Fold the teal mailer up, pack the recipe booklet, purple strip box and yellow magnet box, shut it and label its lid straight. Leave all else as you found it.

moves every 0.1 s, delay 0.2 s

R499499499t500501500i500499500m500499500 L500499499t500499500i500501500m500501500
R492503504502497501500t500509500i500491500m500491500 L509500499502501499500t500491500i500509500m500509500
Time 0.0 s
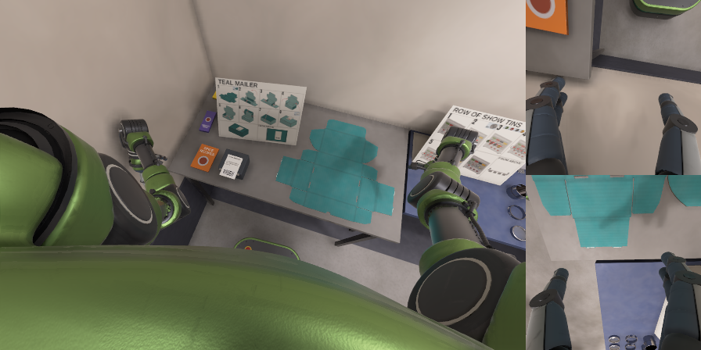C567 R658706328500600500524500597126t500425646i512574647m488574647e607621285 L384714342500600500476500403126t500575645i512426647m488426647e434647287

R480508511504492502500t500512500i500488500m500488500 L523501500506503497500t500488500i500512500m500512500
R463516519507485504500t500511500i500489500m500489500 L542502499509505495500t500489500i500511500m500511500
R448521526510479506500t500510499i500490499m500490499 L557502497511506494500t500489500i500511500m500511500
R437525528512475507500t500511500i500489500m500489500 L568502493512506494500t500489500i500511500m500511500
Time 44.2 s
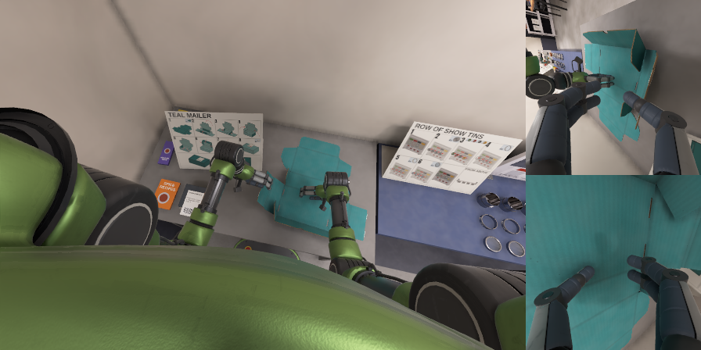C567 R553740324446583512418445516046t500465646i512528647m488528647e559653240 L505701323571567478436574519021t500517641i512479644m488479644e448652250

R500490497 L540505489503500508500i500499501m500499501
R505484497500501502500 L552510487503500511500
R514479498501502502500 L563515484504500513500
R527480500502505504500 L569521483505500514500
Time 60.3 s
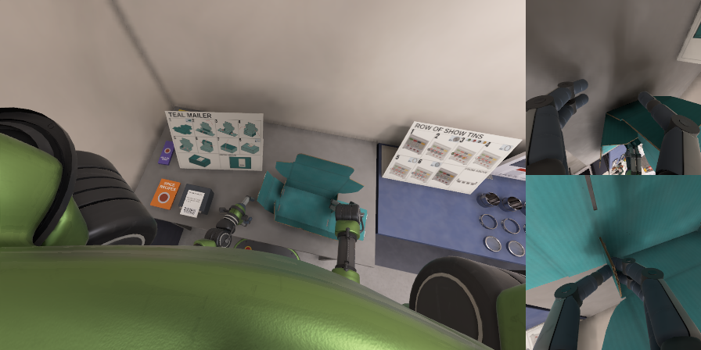C567 R583735312487586550410469530000t500492644i512503646m488507646e552650213 L487736307538584539524451584071t500545645i512457647m488457647e417639227

hold
hold
L500500499
Rt500520491i500469476
hold
L500499500
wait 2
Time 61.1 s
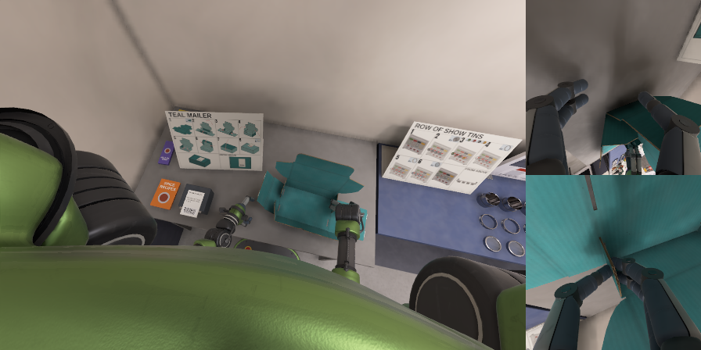C567 R583735312487586550410469530000t500491644i512503646m488507646e553650213 L487737307538584539524451584071t500545645i512457647m488457647e417640227

L509497499503500499500
L515497497506500499500
L519499495507499499500
L520500494508498500500
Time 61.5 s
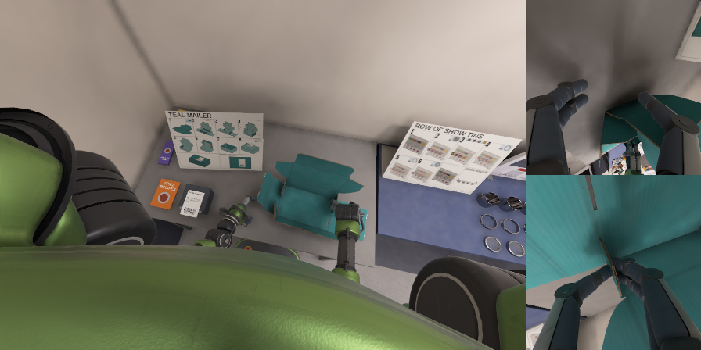C567 R583735312487586550410469530000t500491644i512503646m488507646e552650213 L489736307539583541523449582071t500545645i512457647m488457647e415639229

Ri500468475 L524499493509498500500
R500505498500500500500 L529497491510499500500
R500508497501500500500 L532497490511499500500
R499510496503500500500 L528497491510499500500
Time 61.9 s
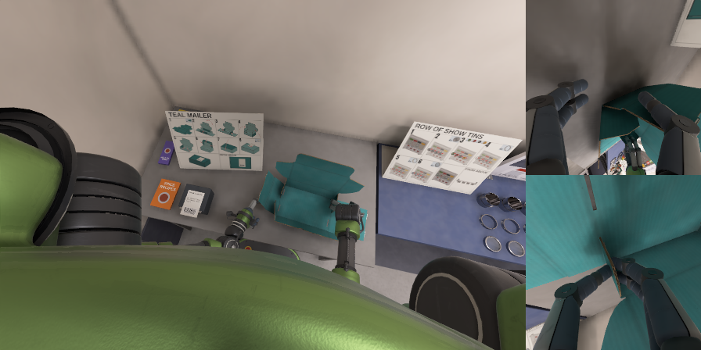C567 R584735312487586550410469530000t500491644i512503646m488507646e553650212 L497735305539578549522440577071t500545645i512457647m488457647e409642251

R499512495504500499500 L518498494507499500500
R499513496504500499500 L513498497504498502500
R499514497504500499500 L517497497504495505500
R499514498503500500500t500526484i500477487m500477488 L524496497504492509500
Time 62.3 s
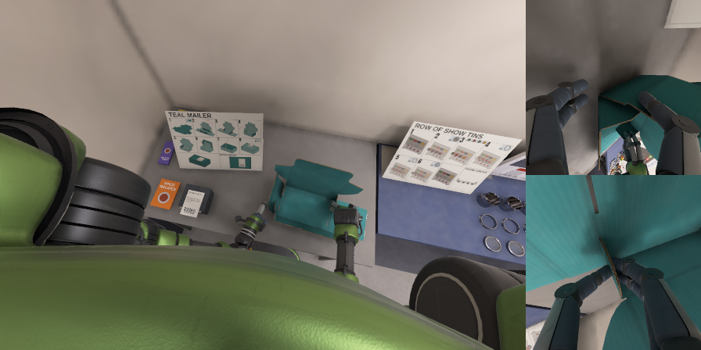C567 R583736311489583554409469529000t500492644i512503646m488507646e552650211 L505734303538572558521432570071t500545645i512457647m488457647e417646264

L528495496504491511500
L525496497503492510500
L516497499
R499512498 L507499500500498503500
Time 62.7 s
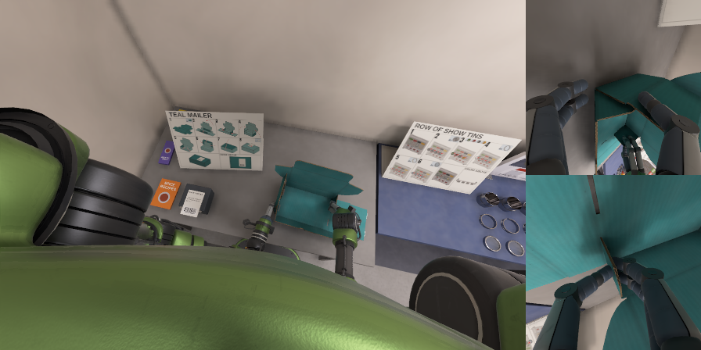C567 R584736311490580559409468527000t500493642i512504647m488508646e552649209 L512733302526572565521430569070t500544645i512457647m488457647e427649266

L503499501
Lt500501501
hold
L504500504503501501500t500498500i500501500m500501500
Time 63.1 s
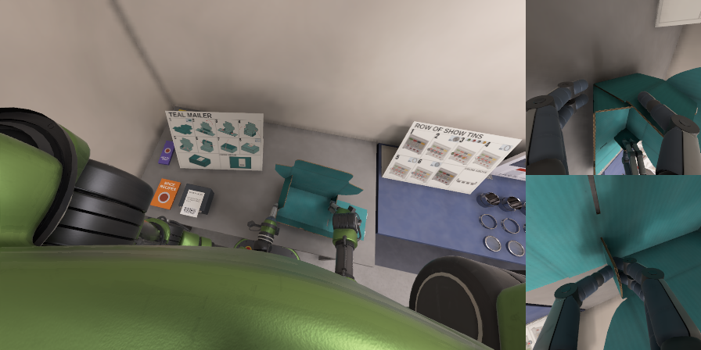C567 R584736311489580559409468527000t500494642i512504647m488509646e551649209 L514732302521572566521431569070t500544645i512457647m488457647e432651265

L507501508511503501500t500493499i500505500m500505500
L510502512517506502500t500486498i500510499m500510499
L512502513520509503500t500501500i500501500m500501500
L513502511517513504500t500505501
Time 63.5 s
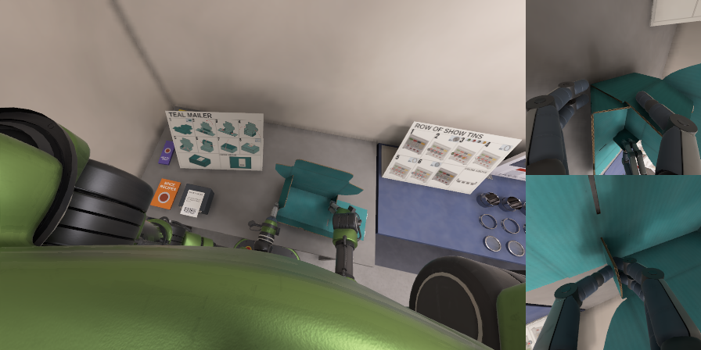C567 R584736311489580559409468527000t500494642i512504647m488509646e551649209 L515732303522567571523426563064t500540645i512459647m488459647e434651265

L513501507511518505500t500509501
L513500503505523507500t500508501
L512499501501525508500
R499512497498500500500 L511500500499525510500
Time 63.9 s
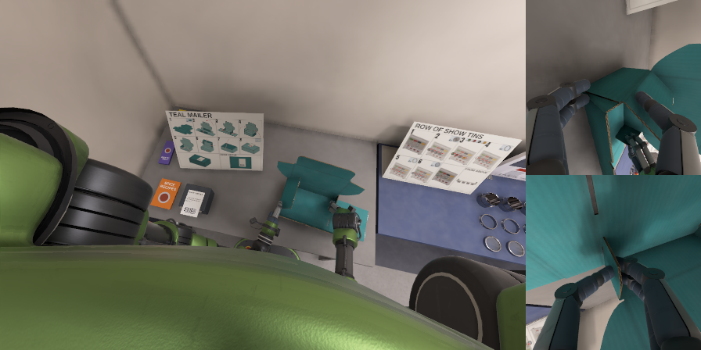C567 R584737312489580559409468527000t500494642i512506647m488508646e552649209 L518732306531554578535417544066t500541645i512459647m488458646e439652263

L512501500496523513500i500501500m500501500
L512502500493520517500t500493500i500505500m500506500
L512502501491516519500t500492499m500506500
L509502501492513517500
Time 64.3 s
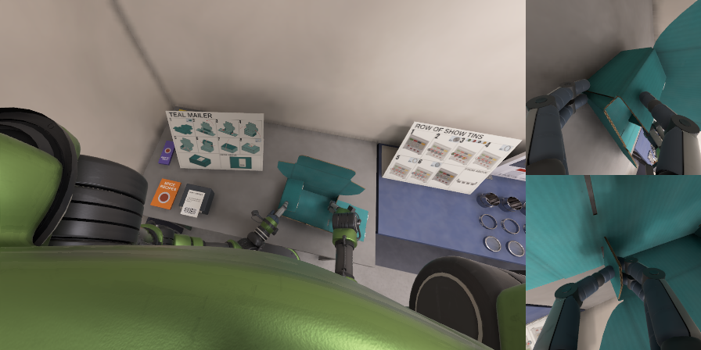C567 R584737312490580559409468527000t500495641i512506648m488508646e552649209 L521732306544561567556424533072t500546646i512459647m488456646e429650261

R500511496 L506501501495508511500m500506500
L503502501t500498500
hold
hold
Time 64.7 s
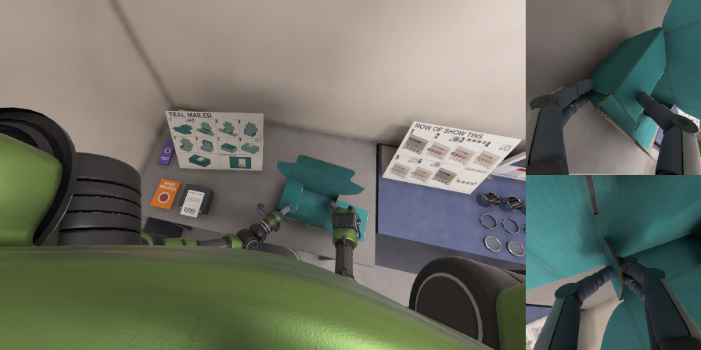C567 R583737312489580559409468527000t500495641i512506648m488508646e552649209 L523732306540573556572437530063t500541645i512464647m488457647e424648255

hold
L505503505498504505500m500505500
L507504508497507510500
L506505509496506511500
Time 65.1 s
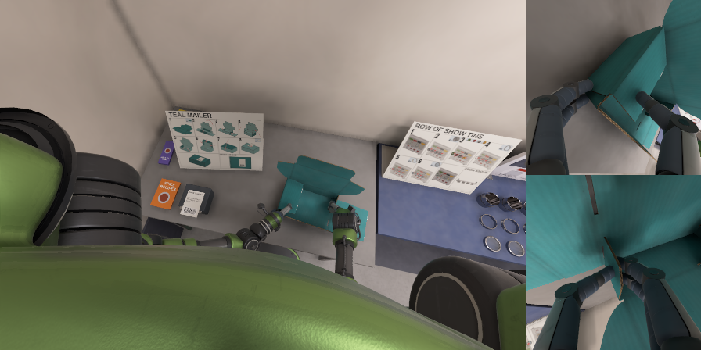C567 R584737312489580559409468527000t500495641i512506648m488508646e552649209 L523732306540573555572438530063t500541645i512464647m488458647e424648254

L503506506496503510500m500505500
L501506503497500509500t500495500i500504499m500508499
L500506502497499509500
L500506502497499509500i500503500m500506500
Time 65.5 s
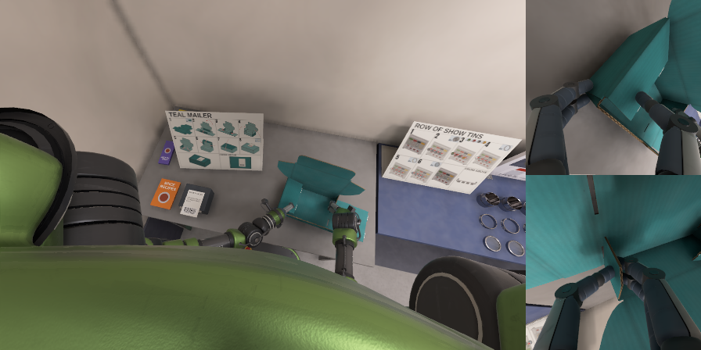C567 R583737312489580559409468527000t500495641i512506648m488508646e552649210 L524734308534580550580448528061t500540645i512464647m488460646e425648252

L499505501497499508500
L499505501497499508500
L499505501497499508500t500494500i500503500m500504500
L499505501497499508500
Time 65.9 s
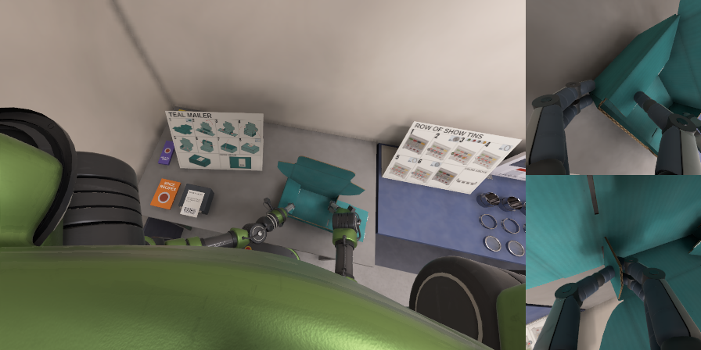C567 R583737312489580559409468527000t500495641i512506648m488508646e552649209 L524735308526584548584457531055t500538645i512467646m488464646e426649252

L498505501497499508500
L497505500498499506500
L496505499t500494500i500503500m500503501
L495504499m500503500
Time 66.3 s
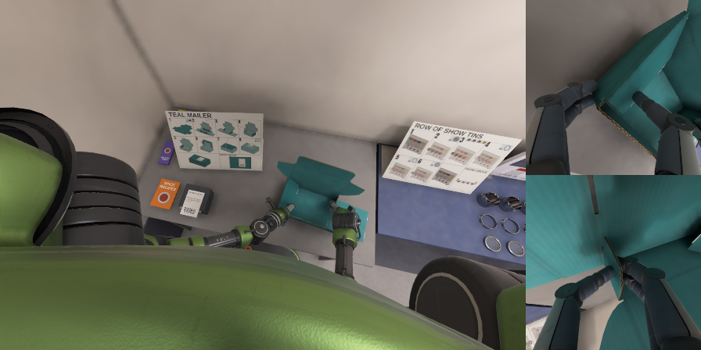C567 R583737312489580559409468527000t500495641i512506648m488508646e551649209 L523736308518587545587465534050t500535645i512469646m488467646e428649253

L494504499i500503500m500503500
L494504499t500493499i500503500m500503500
L494503499m500503500
L495503499
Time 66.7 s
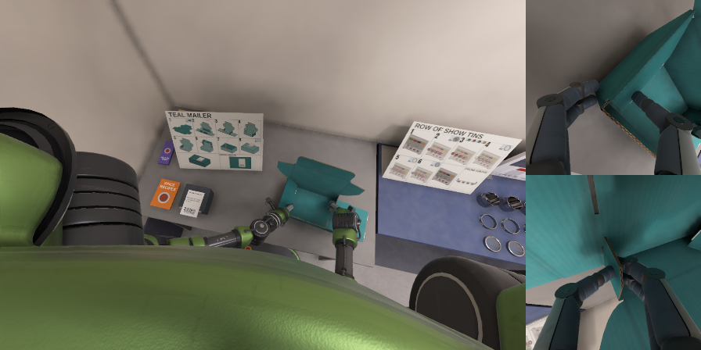C567 R583737311489580559409468527000t500495641i512506648m488508646e551649209 L522737308516588545588466534047t500535645i512472646m488470646e428649253

L495503499t500493499i500501500
hold
L496502499t500493499i500502500m500502500
Lt500493499
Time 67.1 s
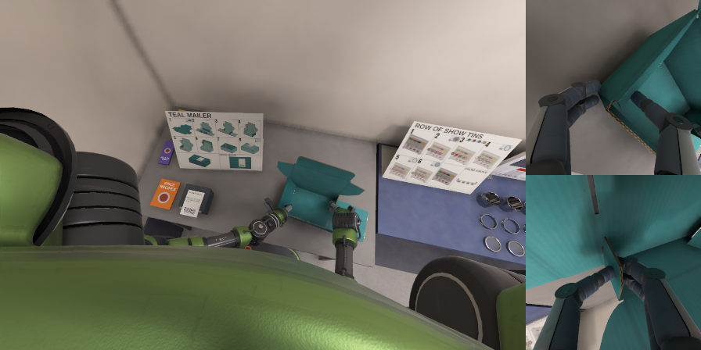C567 R583737311489580559409468527000t500495641i512506648m488508646e551649209 L521737307516588545588467534043t500533645i512474646m488472646e427649253

R500500500500500500500 L501500500500500500500t500493499
L501500501t500493499i500501500m500501500
R501501501 Lt500493499i500502500m500502500
Lm500502500
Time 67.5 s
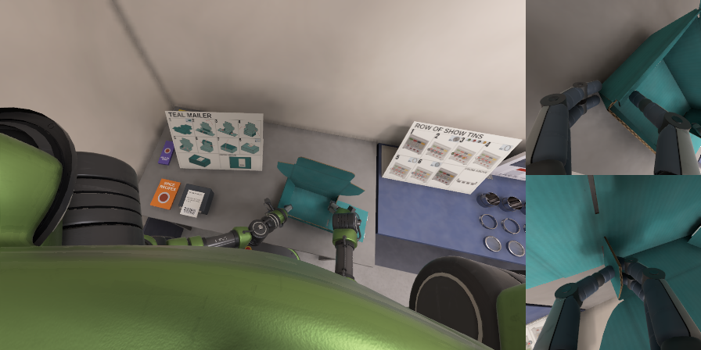C567 R583736311489580559409468527000t500495641i512506648m488508646e551649209 L521737307516588545588467534038t500530645i512476646m488474646e427649253

Li500502500m500503500
Ri500473484m500476487 Lt500494499i500502499
R499505499499500500500 L497502500
R499510496498501500500 L495503499499500501500
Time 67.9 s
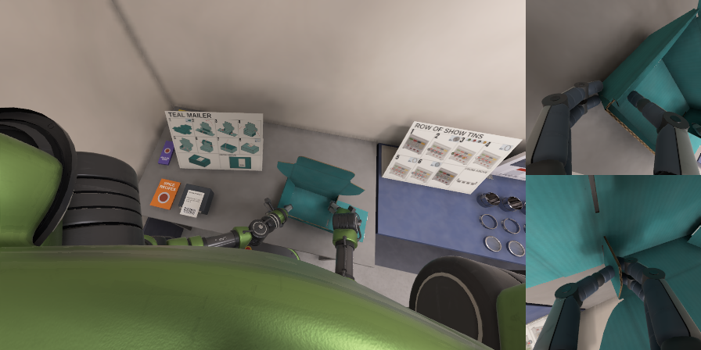C567 R583736311489580559409468527000t500495641i512506648m488508646e551649208 L521737307516588545588466534035t500529645i512478646m488475646e426649253

R499511495 Li500501500
hold
R498510495
hold
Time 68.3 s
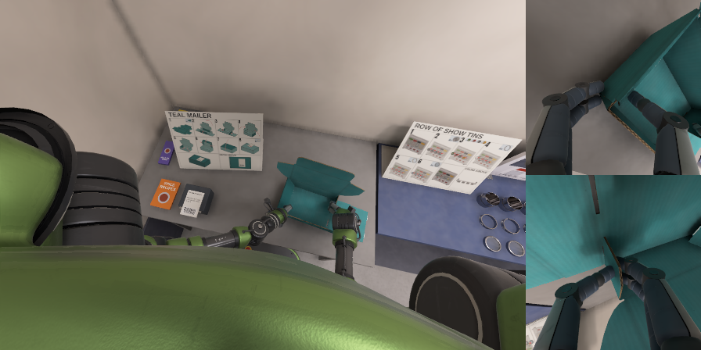C567 R583737311490580559409468527000t500495641i512506648m488508646e551649209 L520737307516588544588467534034t500529645i512479645m488476646e426649253

hold
L501499502502501496500
L505497504504502491500t500494499i500499500
L505496503503503491500t500498500i500495501m500497500
Lt500502500i500492501m500497500
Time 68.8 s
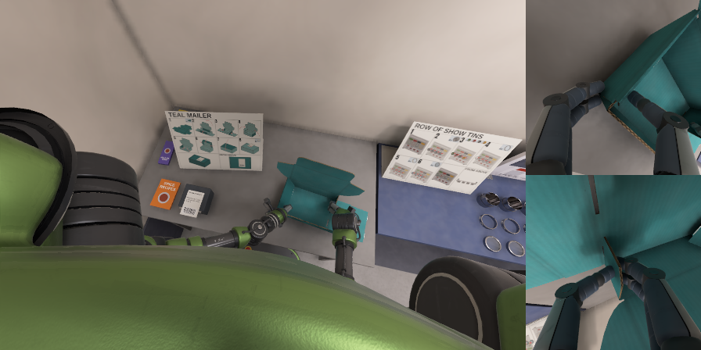C567 R583737311490580559409468527000t500495641i512506648m488508646e551649208 L521737307518587545587464533034t500528645i512480645m488476646e426649252

L503499501t500504501i500493501m500498500
Lt500504501i500494501
Lt500503501i500497501
Li500499500
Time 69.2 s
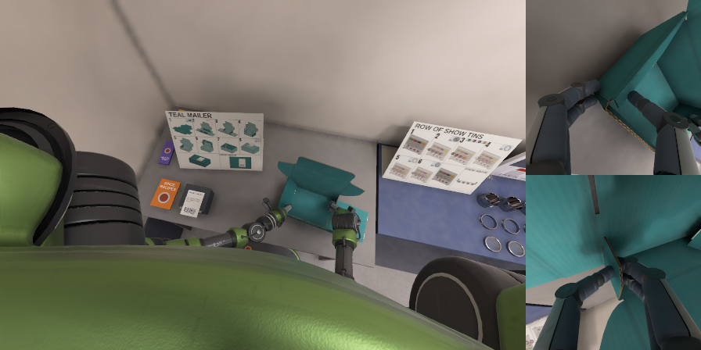C567 R583737311490580559409468528000t500495641i512506648m488508646e551649208 L522736308525585546586458530041t500529645i512472646m488470647e426649251

L501500501500499502500t500499500i500506500m500501500
L501501502499498506500
L502502502497498509500
L501503501497499508500i500506500
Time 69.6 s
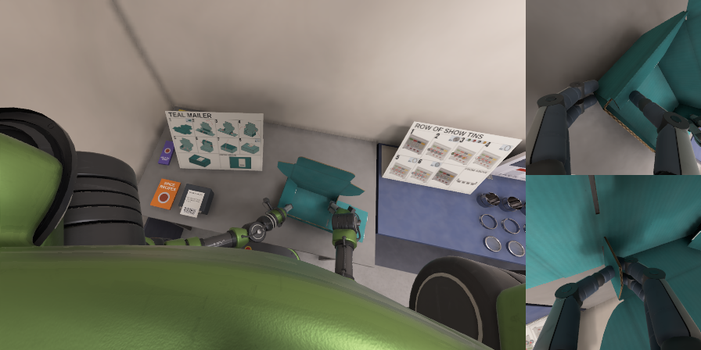C567 R583737311490580560409468528000t500495641i512506648m488508646e551649209 L522736308524585547586459531043t500531646i512473647m488469647e426649252

L499503499t500496499i500503499m500503499
L498503499499500502500t500483495i500513496m500513497
L497502499t500471489i500520492m500521494
L497502499t500469486i500523491m500523493
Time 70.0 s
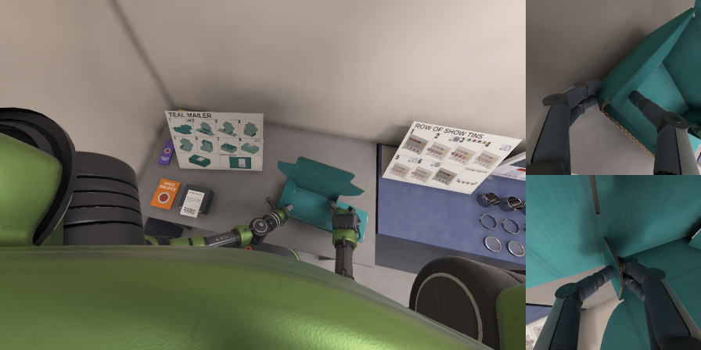C567 R583737311490580559409468528000t500495641i512506648m488508646e551649208 L522737308516588545588467533039t500530646i512477647m488471646e428649252

L496501499t500474489
L496501498i500520492m500521493
L496501498t500474489i500522491m500523492
L496501498
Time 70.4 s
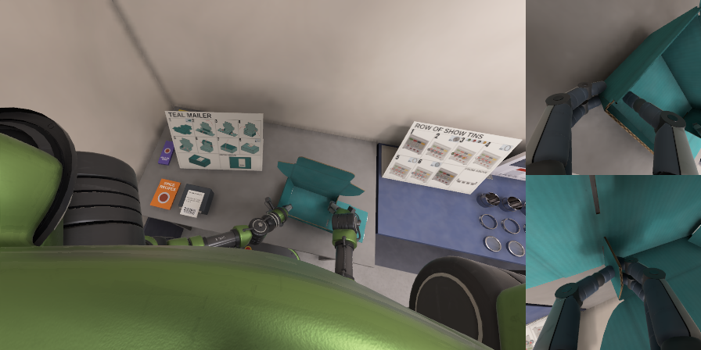C567 R583737311490580559409468528000t500495641i512506648m488508646e551649208 L521737307516588544589468533024t500521643i512483645m488477645e427649252

L496501499t500473488
hold
Lt500472487i500519492
hold
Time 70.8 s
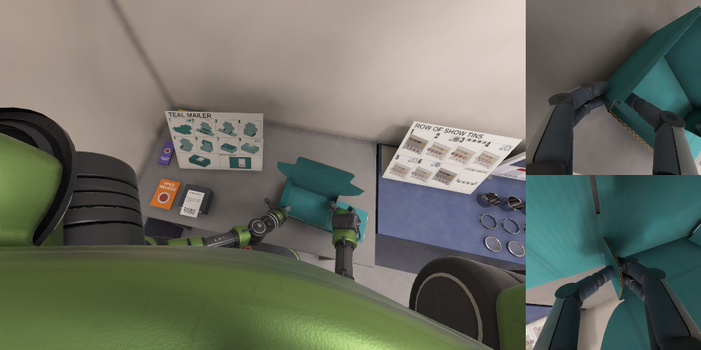C567 R583737311490580559409468527000t500495641i512506647m488508646e551649208 L520738307516588544589468533021t500521643i512486645m488480645e427649252

hold
L501498502502500495500t500482494i500511496m500512496
L503496504503502492500t500497499i500502499m500502499
L504496503503502492500t500501500i500499500m500499500
Lt500502500i500498500m500499500
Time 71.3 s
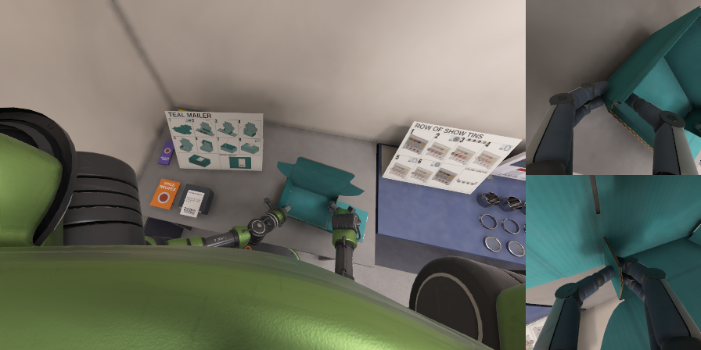C567 R583737311490580559409468527000t500495641i512506647m488508646e551649208 L520738307517588544588467533021t500521643i512486645m488480645e426649252

Li500500499
hold
L502499500
Lt500499500
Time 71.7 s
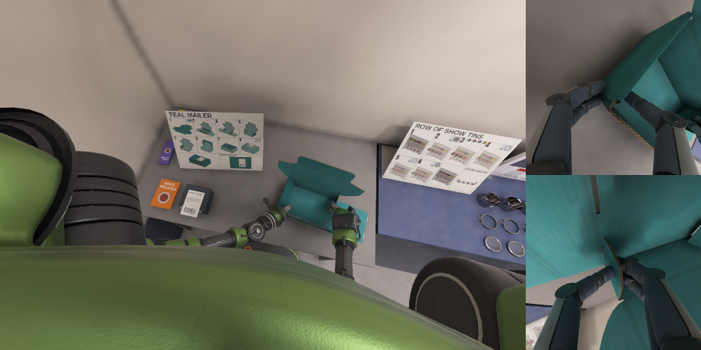C567 R583737311490580559409468528000t500495641i512506648m488508646e552649208 L521737308523586546587460530029t500524644i512481646m488475646e426649251

L502500501499499504500t500486496i500512496m500512497
L502501501497498508500t500475490i500521492m500521493
L502502500497499508500t500473487i500524490m500524491
L500501500t500476489i500524490m500525491
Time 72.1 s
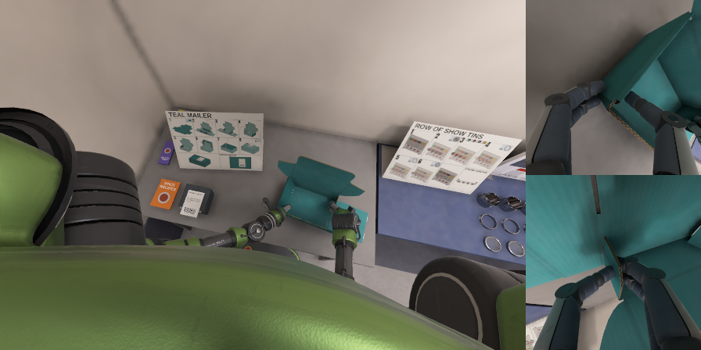C567 R583737311490580559409468528000t500495641i512506648m488508646e551649208 L521737308523586546587461531027t500522643i512481646m488475646e426649251

L499501499m500525491
L499500499
L498501499
L498501499t500478490
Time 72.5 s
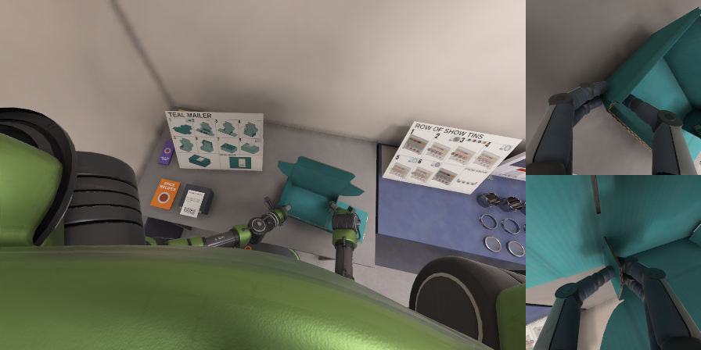C567 R583737311490580559409468528000t500495641i512506648m488508646e551649208 L520738308516588544589468532017t500516642i512486645m488479645e427649252

L497501499
hold
L498500499
Lt500475489i500519492m500522491
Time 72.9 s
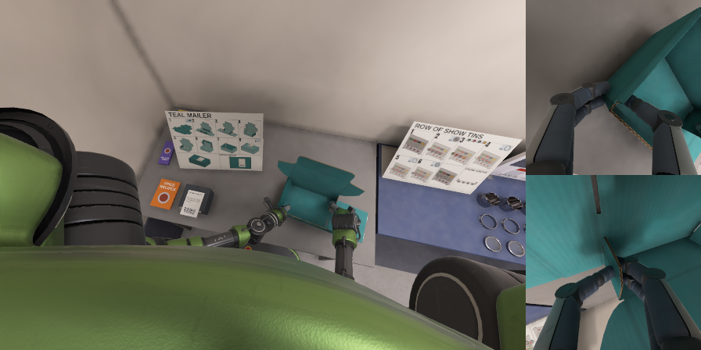C567 R583737311490580559409468528000t500495641i512506648m488508646e551649208 L520738308516588544589468532016t500517642i512488645m488481645e427649251

hold
hold
hold
R500500500500500500500
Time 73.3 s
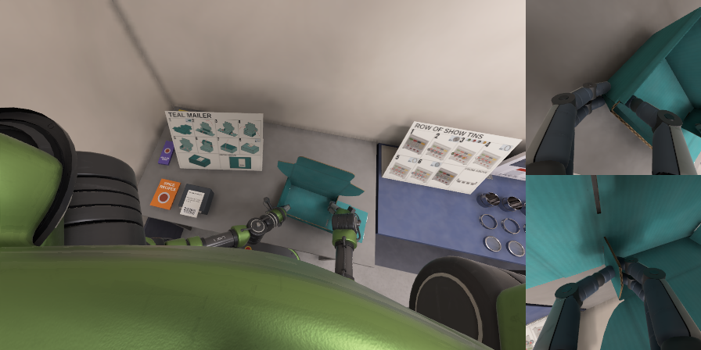C567 R583737311490580559409468528000t500495641i512506647m488508646e551649208 L520738308516588544589468532015t500517643i512488645m488482645e426649251

hold
hold
hold
R500500500
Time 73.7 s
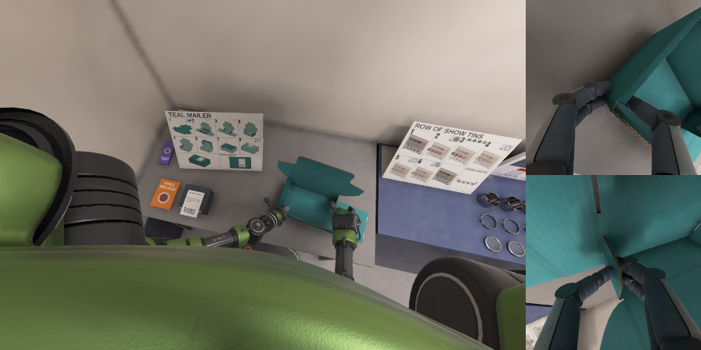C567 R583736311490580559409468527000t500495641i512506647m488508646e551649208 L519738307516588544589468532013t500516643i512489645m488482645e426649251

hold
hold
hold
R500500500
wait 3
Rt500522487i500475486m500478488
Rt500510495i500488495m500490496
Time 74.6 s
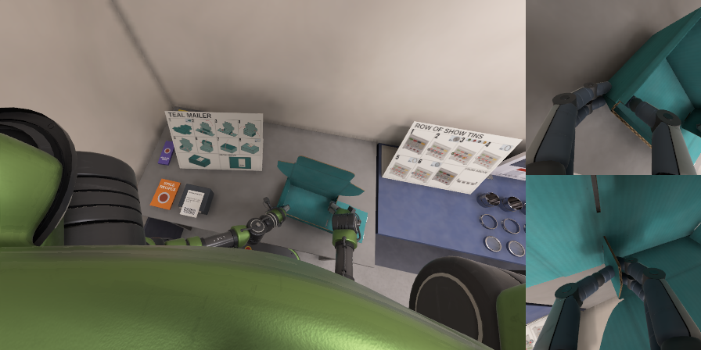C567 R583736311490580559409468527000t500495642i512506647m488508646e551649208 L519738307516588544589468532013t500516643i512489645m488483645e426649251

Rt500499500i500501500m500501500
Rt500498500i500502500m500502500
Rt500497500i500503500m500502500
Rt500497500i500503499m500503499 L500500500
Rt500490502i500511499m500507500
Rt500489503i500509499
hold
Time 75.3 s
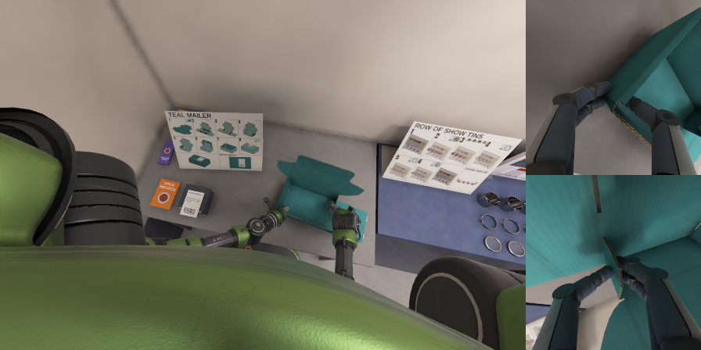C567 R583736311490580559409468528002t500491642i512510648m488511647e551649208 L519738307516589544589468532012t500515643i512489645m488483645e426649251

Rt500497502
hold
hold
hold
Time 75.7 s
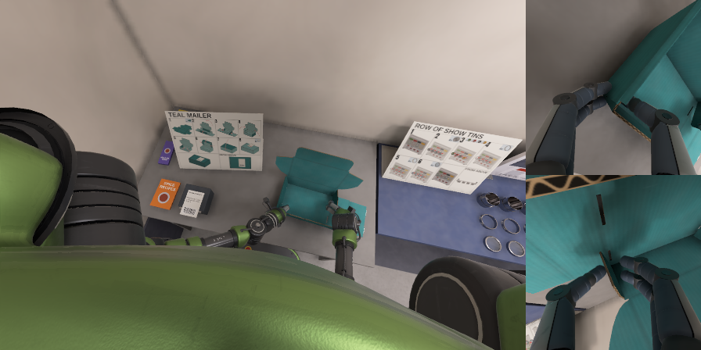C567 R583736311490580559409468528020t500481645i512518647m488518647e551649208 L519738307516589544589468532010t500514642i512489645m488484645e426649251

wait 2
R499495497498500500500
R498490493
R496481492498499501500 Lt500479489i500518491m500521490
R494475493499499502500
R486472500499497505500
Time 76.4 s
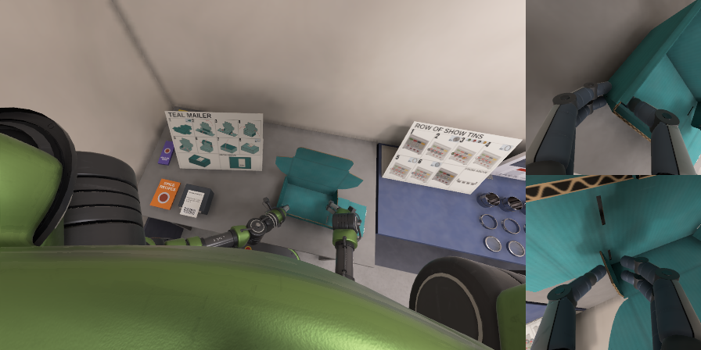C567 R583735310490581558409468528020t500481645i512518647m488518647e551648207 L519738307516589544589468532010t500514642i512489645m488484645e426649251

R475474507498494511500
R463478515498490516500
R456481520497488520500t500499500
R451483523497487522500
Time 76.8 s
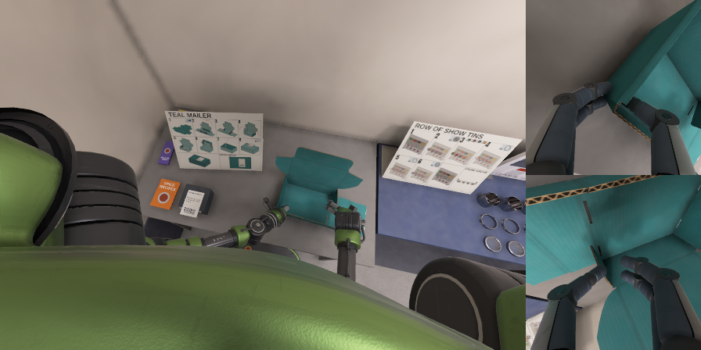C567 R578726309483581556410464526020t500481645i512518647m488518647e550647203 L519738307516589544589468532010t500514642i512490645m488484645e426649251

R449484524497486524500
R449485524497486524500
R449485524497487523500
R450489523497489519500
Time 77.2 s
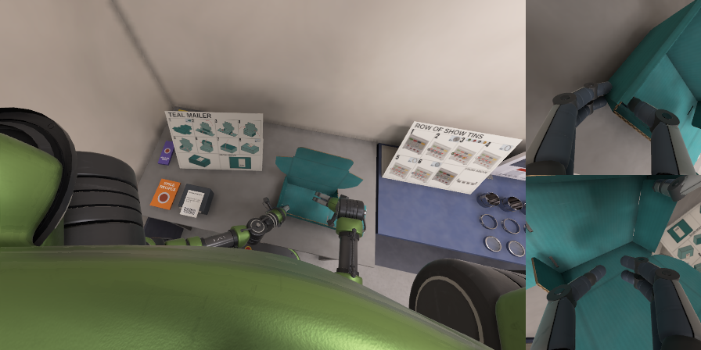C567 R561720316456575549419443515020t500481646i512518647m488518647e553649209 L519738307516589544589468532010t500514642i512490645m488484645e426649251

R453494522498492514500
R456500520499495509500
R458504519
R461507518500499502500
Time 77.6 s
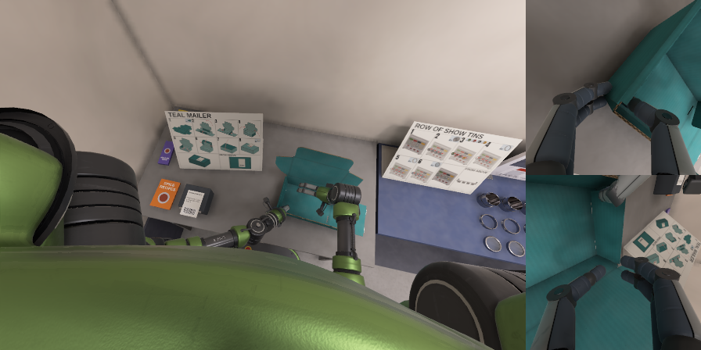C567 R543715324434564539433426507021t500481646i512518647m488518647e557652219 L519738307516589544589468532010t500514642i512490644m488484645e426649251

R463508517
R473506512
hold
R496500501
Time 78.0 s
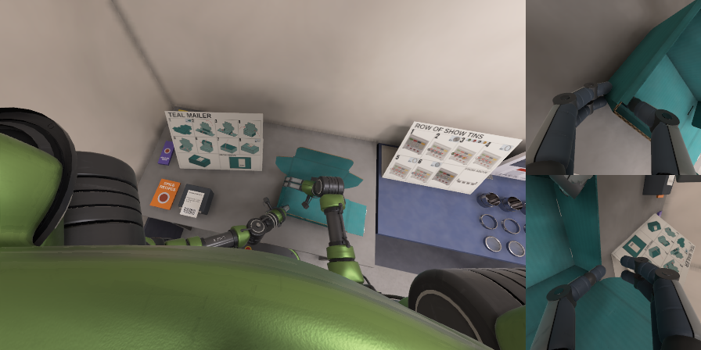C567 R529717331430561537436423506021t500481646i512518647m488518647e559653226 L519738307516589544589468532010t500514642i512490644m488484645e426649251

hold
hold
hold
hold
hold
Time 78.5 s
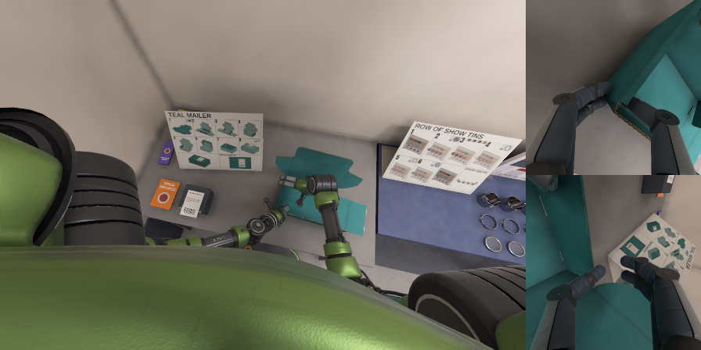C567 R525718332430561537436423506021t500481646i512518647m488518647e559653228 L519738307516589544589468532010t500514642i512490644m488484645e426649251

R500499498
R500499497
hold
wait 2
R497506501500495500500
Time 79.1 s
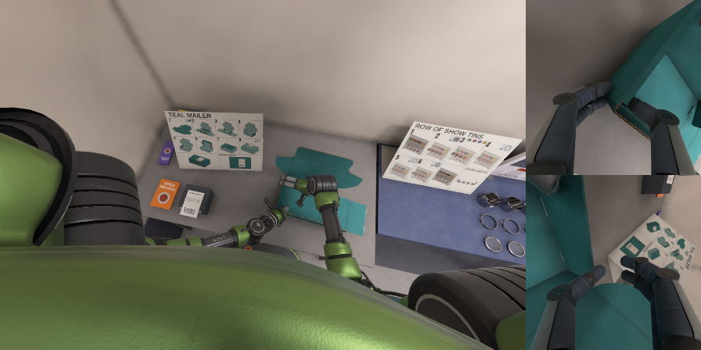C567 R525718332430561537436423506021t500481646i512518647m488518647e559653228 L519738307516589544589468532010t500514642i512490644m488484645e426649251

R494513502500491500500 Li500517492
R496516502500492500500
R499514500
R502512498
